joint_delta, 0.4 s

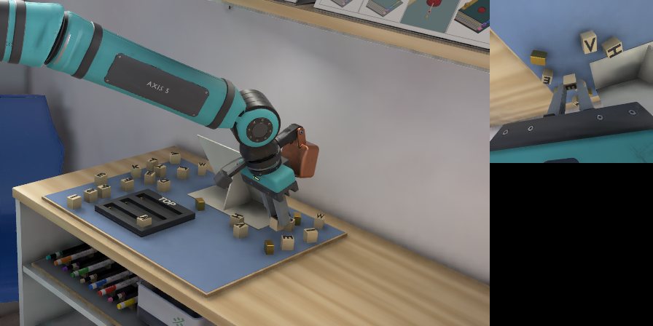R joints 26 7 107 9 45 -21, 718 -299 836, 37 -6 -93, 18 98 0, 21. Camera -392 -1174 1490, 70 61 -36, 68 -73 7

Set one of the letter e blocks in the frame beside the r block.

R517459515553600242479
